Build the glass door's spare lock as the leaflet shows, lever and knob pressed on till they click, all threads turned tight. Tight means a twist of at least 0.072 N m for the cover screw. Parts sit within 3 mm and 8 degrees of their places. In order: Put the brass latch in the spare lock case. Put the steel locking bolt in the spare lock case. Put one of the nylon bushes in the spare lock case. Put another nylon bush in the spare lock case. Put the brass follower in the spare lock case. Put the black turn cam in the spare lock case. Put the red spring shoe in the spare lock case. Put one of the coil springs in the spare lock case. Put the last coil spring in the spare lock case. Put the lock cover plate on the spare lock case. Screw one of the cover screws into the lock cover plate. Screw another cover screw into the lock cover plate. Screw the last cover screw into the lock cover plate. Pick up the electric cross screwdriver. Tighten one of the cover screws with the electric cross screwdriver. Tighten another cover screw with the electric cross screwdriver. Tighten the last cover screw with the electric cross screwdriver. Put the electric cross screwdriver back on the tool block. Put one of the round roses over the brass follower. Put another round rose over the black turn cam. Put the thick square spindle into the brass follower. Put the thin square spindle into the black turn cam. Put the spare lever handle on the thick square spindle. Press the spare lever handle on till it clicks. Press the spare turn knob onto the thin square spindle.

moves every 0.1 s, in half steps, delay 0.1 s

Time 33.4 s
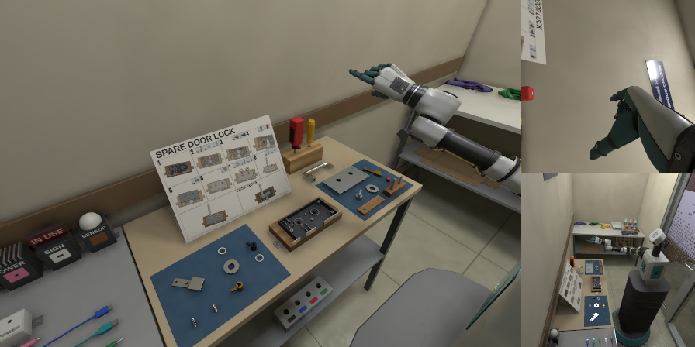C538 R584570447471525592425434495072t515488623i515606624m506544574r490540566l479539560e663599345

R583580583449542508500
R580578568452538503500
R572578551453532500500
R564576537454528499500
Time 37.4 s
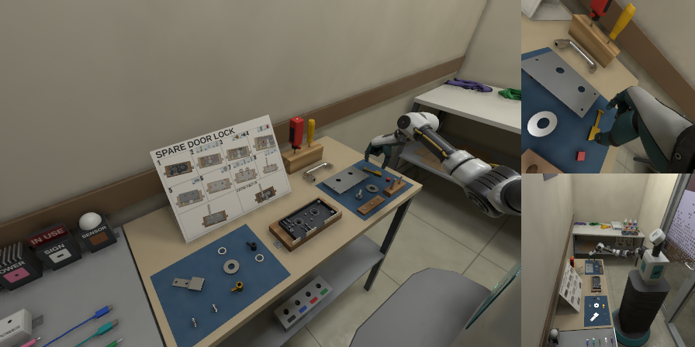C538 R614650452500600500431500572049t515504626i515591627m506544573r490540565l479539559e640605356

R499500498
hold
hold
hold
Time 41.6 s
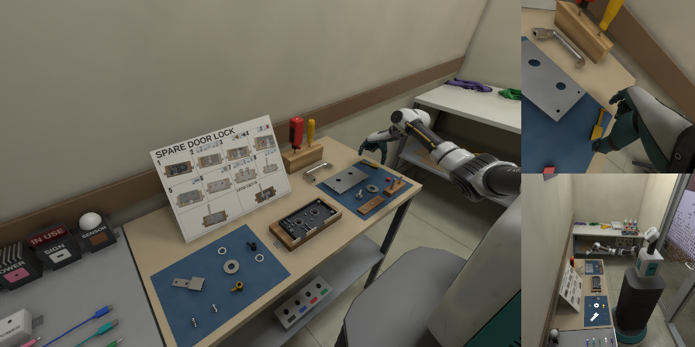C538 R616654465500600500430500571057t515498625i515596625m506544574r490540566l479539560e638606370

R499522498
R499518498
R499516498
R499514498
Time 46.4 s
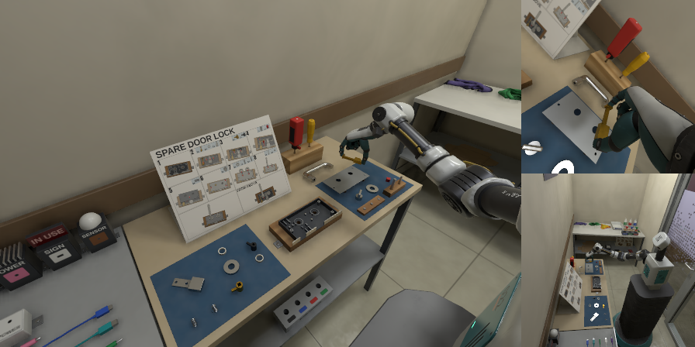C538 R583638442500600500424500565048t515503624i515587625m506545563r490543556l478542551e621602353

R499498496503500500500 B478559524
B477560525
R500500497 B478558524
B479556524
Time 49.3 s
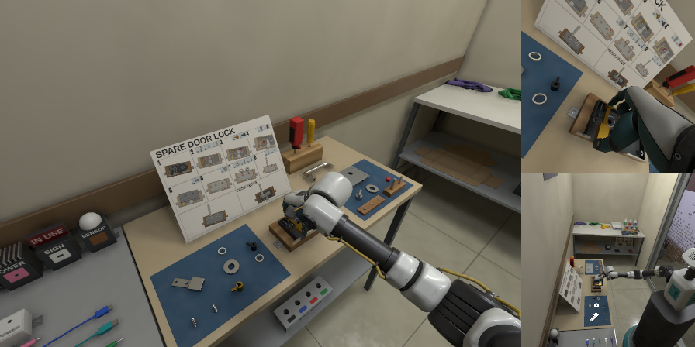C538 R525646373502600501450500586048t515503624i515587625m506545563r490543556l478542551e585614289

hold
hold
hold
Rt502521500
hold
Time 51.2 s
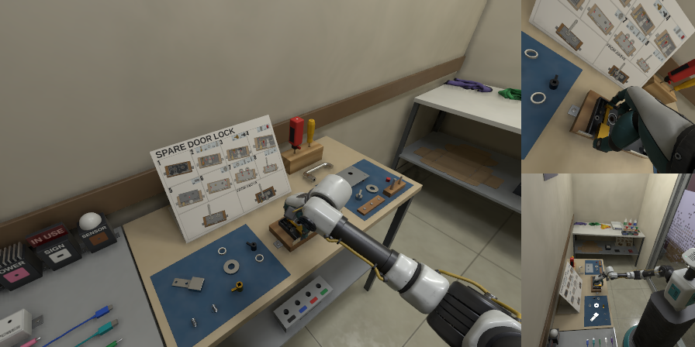C538 R526649373501600499452502588048t515503625i515587625m506545562r490543556l478542551e584614289

R498508494
R500506493
R498504494
R499506496
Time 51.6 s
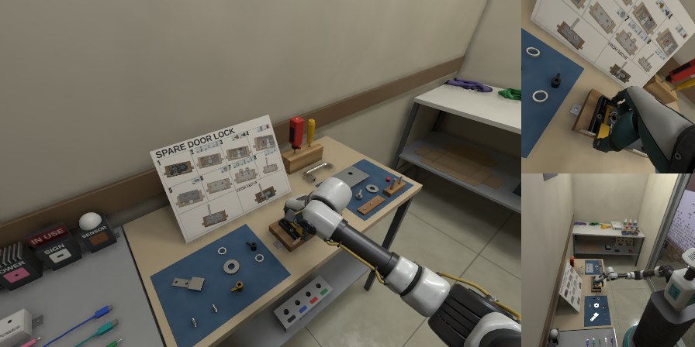C538 R526650372501600499452501588048t515503625i515587625m506545562r490543556l478542551e585615288

hold
R499506498
R499506498
R499508498
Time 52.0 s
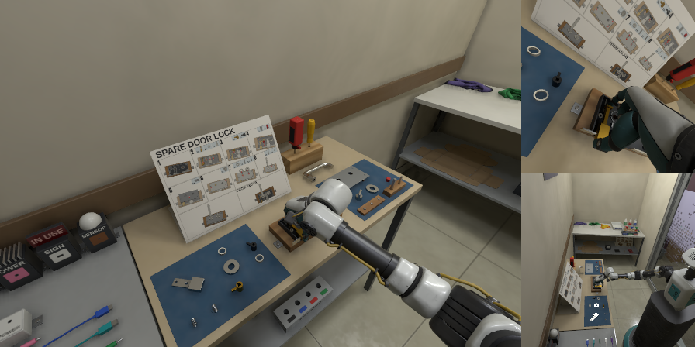C538 R526651372501600499452501588048t515503625i515587625m506545562r490543556l478542551e585615288

R497502500
hold
hold
hold
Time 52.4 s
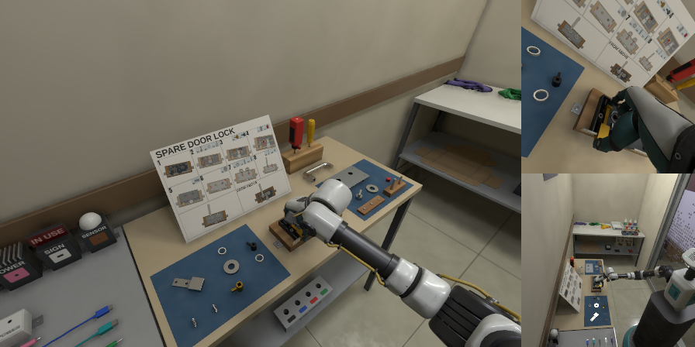C538 R526651372501600499452501588048t515503625i515587625m506545562r490543556l478542551e585615288

hold
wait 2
R498502501498498501500
R498502501498496501500
R499502498498494501500
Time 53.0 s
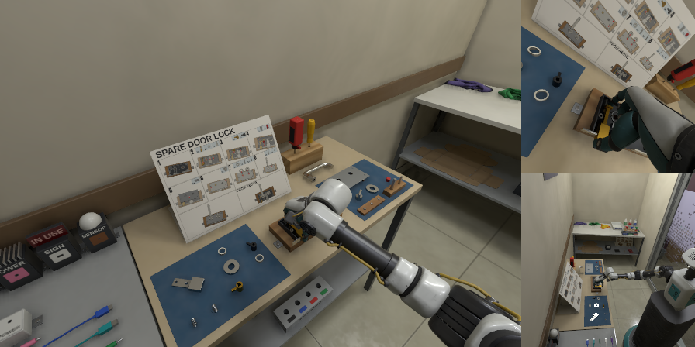C538 R526651372501600498451502587048t515503625i515587625m506545562r490543556l478542551e585615288

R498502497500494500500
hold
R497504500500502500500
R498504501500506500500
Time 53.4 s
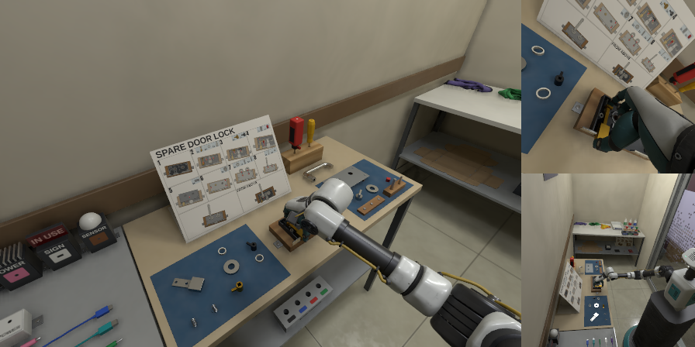C538 R526652372501600498449502586048t515503625i515587625m506545562r490543556l478542551e585615288

R500504500500508500500
R500504500500508500500
R500504500499508498500
R500504500499506498500
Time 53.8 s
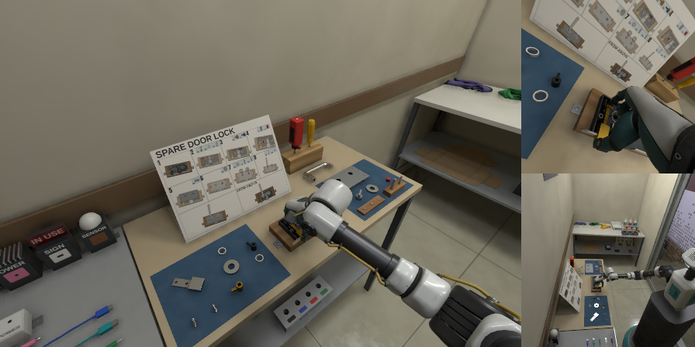C538 R526652372500600499453501588048t515503625i515588625m506545562r490543556l478542551e585615288

R500504500499502498500
R499504498500498500500
R499504498499494498500
Rt503520500
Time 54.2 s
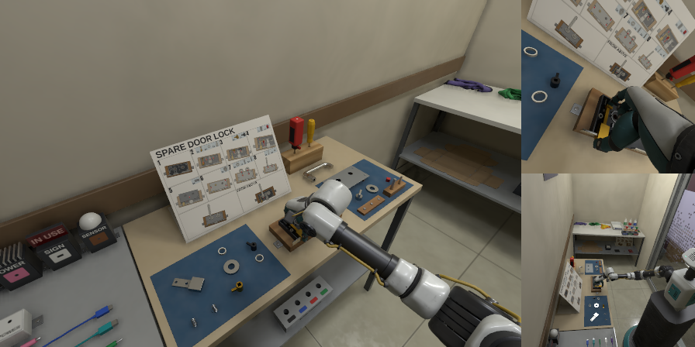C538 R526652372500600499454501589048t515503625i515588626m506545562r490543556l478542551e585615287

hold
hold
R499504498500498500500
R498502497500496500500
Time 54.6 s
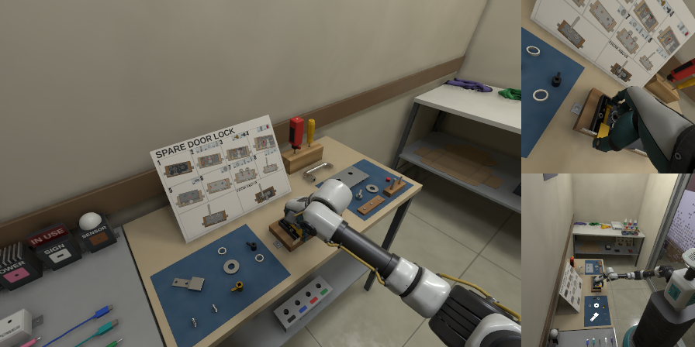C538 R526652372501600499452501588048t516503625i515588625m506545562r490543556l478542551e585615288

R498502497500494500500t500520499
R496502498497492500500
hold
R497502500500500500500
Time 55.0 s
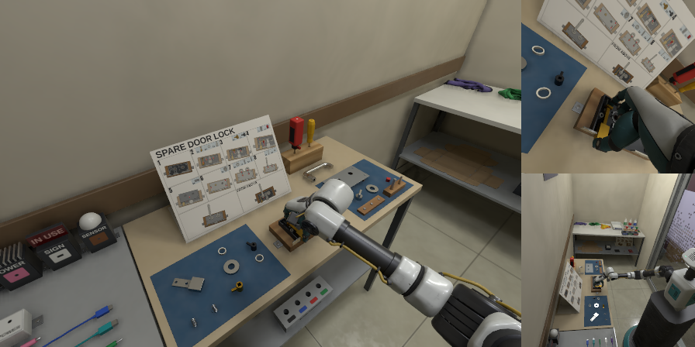C538 R526652372501600498448502585048t516503625i514588625m506545562r490543556l478542551e586615288

R497502500500506500500
R499502498500510500500
R500502500499512498500
R501502502499510498500
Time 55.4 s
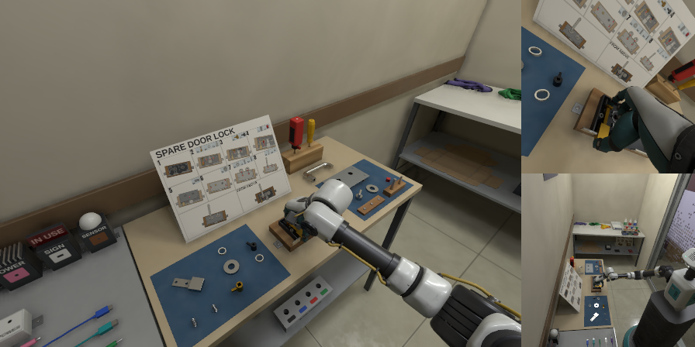C538 R526652372500600499452501588048t515503625i515588625m506545562r490543556l478542551e585615288

R501502502500510500500
R500504500500504500500
R497504500500498500500
R497504500499494498500
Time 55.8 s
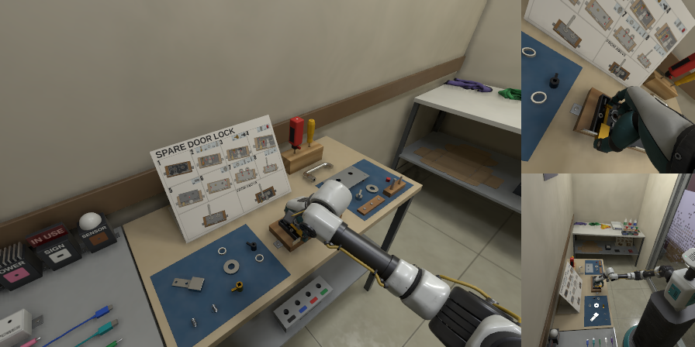C538 R526652372500600499455501589048t514503624i515588626m506545562r490543556l478542551e585615287

R497504500499492498500
hold
hold
hold
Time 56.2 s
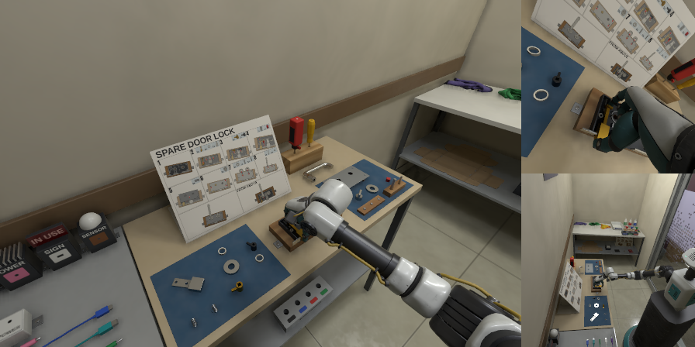C538 R526652372501600499452502588048t515503625i515588625m506545562r490543556l478542551e585615288

R496502498500498500500
R496502498500496500500
R494502499500494500500
R496502498499494498500
R497502500
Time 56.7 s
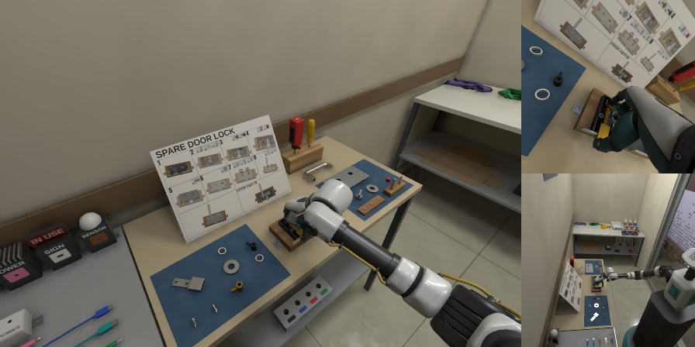C538 R526652372500600499450501586048t515503624i514588625m506545562r490543556l478542551e585615288

R497502500500502500500
R498502501500506500500
R500502500500508500500
R500502500500510500500
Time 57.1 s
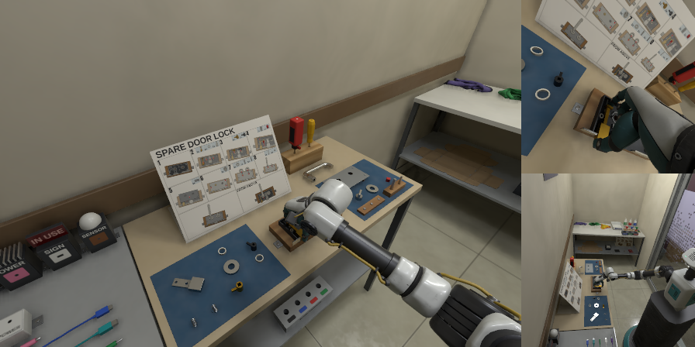C538 R526652372501600499450501587048t515503624i514588625m506545562r490543556l478542551e585615288

R500504500500510500500
hold
R499504498499500498500
R499502498499496498500
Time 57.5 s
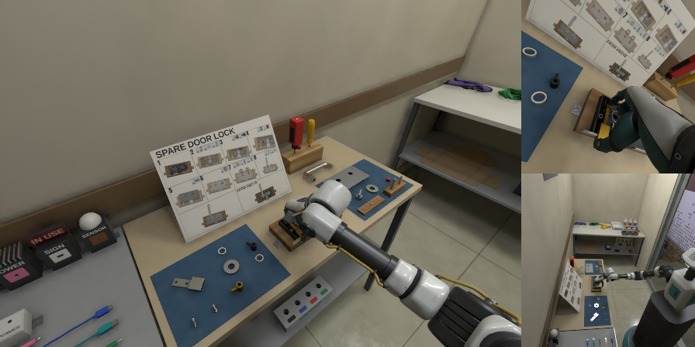C538 R526652372500600499455501589048t514503624i515588626m506545562r490543556l478542551e584616287

R497504500499494498500
hold
hold
hold
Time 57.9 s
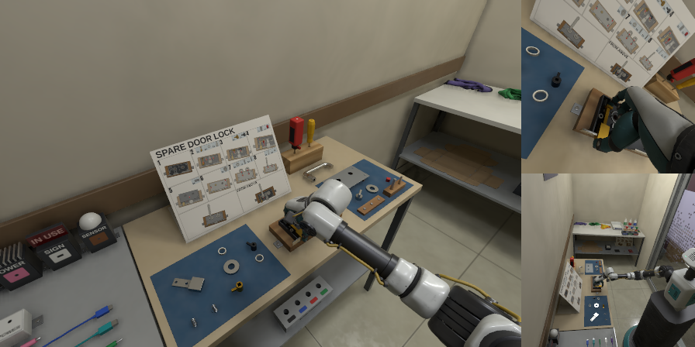C538 R526652372501600499452501588048t515503624i515588625m506545562r490543556l478542551e584615288

R498502497498498501500
R499502496498494501500
R501502494499492498500
R499502496499494498500
